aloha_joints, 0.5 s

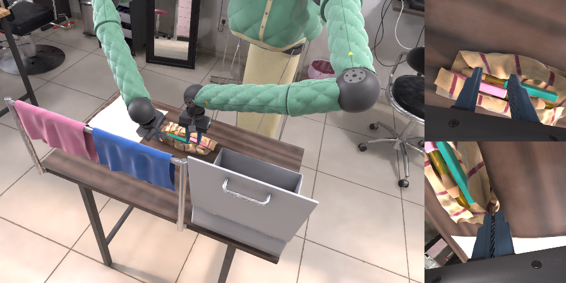R joints 78 24 -109 87 101 -83 -33, 699 -55 813, -44 -10 -89, 89 5 -45, 2. L joints 80 34 -112 111 70 -68 102, 631 69 817, 0 0 -100, 32 -95 0, 34. Torso joints 779. Camera 1330 587 1653, -62 -38 -69, -60 80 10
[1.395, 0.595, -1.960, 1.941, 1.228, -1.182, 1.772, 0.31, 1.369, 0.427, -1.900, 1.516, 1.758, -1.453, -0.584, 0.02, 0.779]

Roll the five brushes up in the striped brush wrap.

[1.364, 0.580, -1.954, 1.916, 1.205, -1.179, 1.884, 0.25, 1.356, 0.469, -1.875, 1.551, 1.746, -1.384, -0.607, 0.04, 0.780]
